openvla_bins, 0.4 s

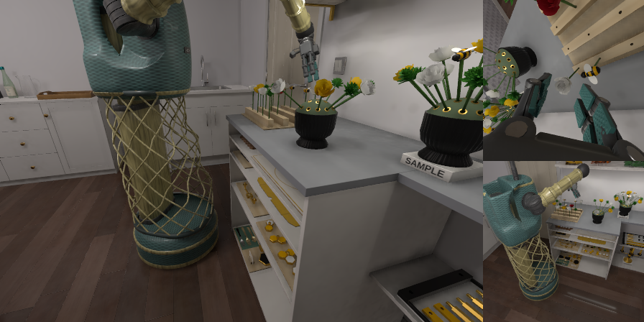R 327 -403 1021, 9 99 -14, 55 6 83, 53. Base. Camera 1146, -1 -92 -40

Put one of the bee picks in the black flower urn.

110 107 196 155 164 108 122 128 128 128
